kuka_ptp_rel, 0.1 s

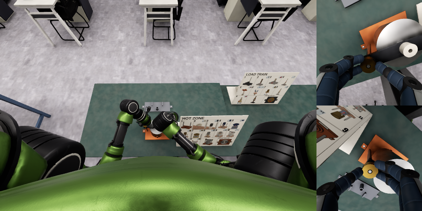R joints -49 -17 123 -42 -108 -94, 301 -73 192, 0 1 -100, -64 76 0, 21, tips 0 -20 144, 12 18 146, -12 19 146. L joints -17 -17 123 41 -109 93, 300 83 192, 0 1 -100, -46 -89 -1, 21, tips 0 19 144, 12 -18 146, -12 -19 146. Torso joints 805. Base. Head 0 66. Camera 91 0 968, 41 0 -91, 0 -100 0

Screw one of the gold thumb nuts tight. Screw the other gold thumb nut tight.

R: PTP_REL {A1 0.00, A2 0.17, A3 -0.10, A4 -0.12, A5 -0.27, A6 -0.17}
R: GRIP(6.1)
R: SET_thumb({thumb_x 0.0, thumb_y -1.9, thumb_z 1.2})
L: GRIP(5.4)
L: SET_thumb({thumb_x 0.0, thumb_y 1.2, thumb_z 0.2})
